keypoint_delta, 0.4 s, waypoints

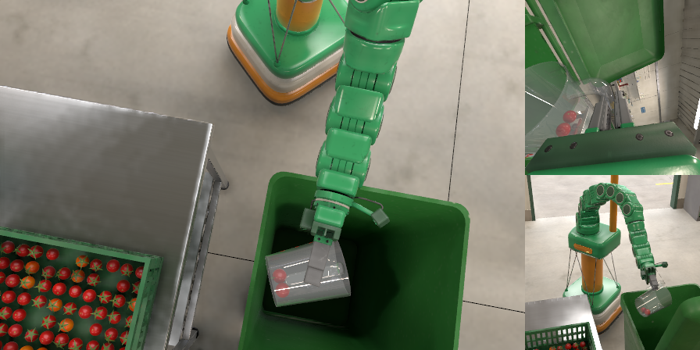R 93 729 -54, -28 1 -96, -12 -99 2, 13. Camera 983, 0 98 17, 100 0 0

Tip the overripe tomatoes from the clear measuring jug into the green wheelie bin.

R532503506502466498514491498
